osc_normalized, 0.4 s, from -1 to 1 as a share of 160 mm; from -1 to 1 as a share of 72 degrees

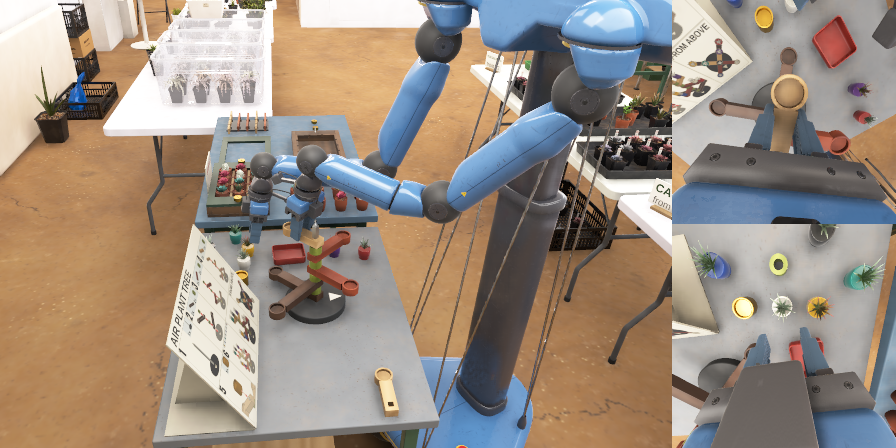R 513 -420 122, 16 -6 -99, -34 -94 0, 45. L 451 -235 218, 7 -17 -98, -92 -38 0, 29. Base. Camera 960 831 989, -42 -73 -53, -87 49 2

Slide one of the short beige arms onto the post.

[0.000, 0.000, 0.000, 0.000, 0.000, 0.000, 0.05, 0.000, 0.000, -0.024, 0.000, 0.000, 0.000, 0.11, 0.000, 0.000, 0.000]
